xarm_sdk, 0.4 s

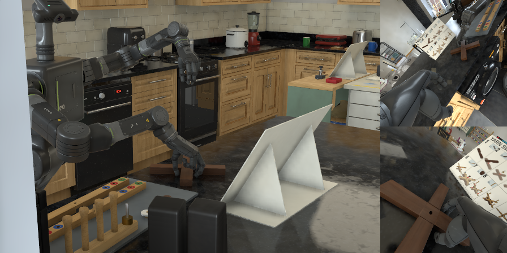R 544 -59 16, -2 7 -100, 97 24 0, 49, tips 15 15 124, 24 79 126, 6 79 125, -10 41 64, -22 39 59. L 407 404 250, 0 -1 -100, -71 71 -1, 49, tips 15 -15 124, 24 -79 125, 7 -79 126, -10 -40 66, -21 -39 59. Camera 1015 -1696 625, -26 93 -25, 96 27 1
right.set_servo_cartesian([544.5, -58.8, 16.4, -179.9, -4.0, 104.1])
right.set_gripper_position(437)
right.move_thumb(14.9, 14.6, 124.4)
right.move_index(23.6, 79.2, 125.7)
right.move_middle(6.3, 78.8, 125.1)
right.move_ring(-10.1, 40.6, 64.4)
right.move_little(-21.6, 39.1, 58.8)
left.set_servo_cartesian([406.6, 404.0, 249.5, -179.7, -0.2, -134.9])
left.set_gripper_position(438)
left.move_thumb(15.0, -14.6, 124.3)
left.move_index(23.8, -79.0, 125.2)
left.move_middle(6.5, -79.2, 125.5)
left.move_ring(-9.6, -40.2, 65.9)
left.move_little(-21.4, -38.9, 59.3)

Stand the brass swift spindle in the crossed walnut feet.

right.set_servo_cartesian([543.8, -68.2, 45.6, -179.8, -3.9, 104.5])
right.set_gripper_position(438)
right.move_thumb(14.9, 14.1, 124.4)
right.move_index(23.6, 79.8, 125.7)
right.move_middle(6.3, 78.7, 125.0)
right.move_ring(-10.1, 40.5, 66.2)
right.move_little(-21.5, 38.8, 58.6)
left.set_servo_cartesian([406.6, 404.1, 249.5, -179.6, -0.2, -134.9])
left.set_gripper_position(441)
left.move_thumb(15.1, -14.0, 124.3)
left.move_index(23.8, -79.1, 125.2)
left.move_ring(-9.6, -40.2, 65.7)
left.move_little(-21.2, -38.8, 59.3)
